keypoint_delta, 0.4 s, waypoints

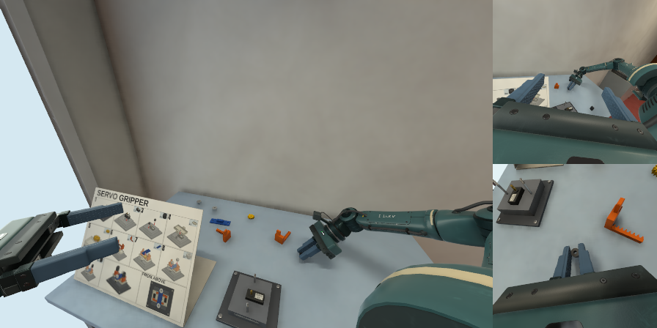R 201 525 420, -71 71 -4, -4 1 100, 15. L -220 196 209, 83 7 55, 55 -12 -82, 110. Base. Camera 1360, 0 39 92, 100 0 0

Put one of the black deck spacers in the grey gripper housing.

R395450444518499458506499426 B500500500
